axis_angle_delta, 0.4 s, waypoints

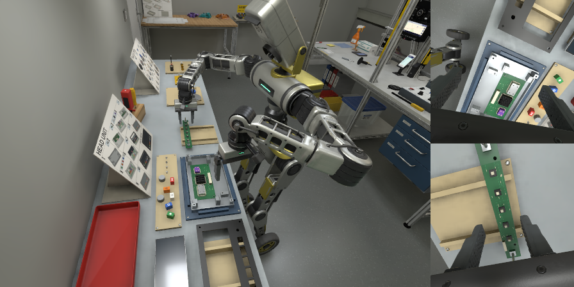R 396 -240 951, 0 0 -100, 98 -19 -1, 51. L 380 290 1093, 0 0 -100, 100 0 0, 110. Base. Camera 653 736 1645, -31 -70 -64, -93 37 5

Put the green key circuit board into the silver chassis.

right position: 0.0 -0.1 -7.1; rotation: -0.72 -0.69 -0.07 0.5
left position: 0.0 0.0 0.0
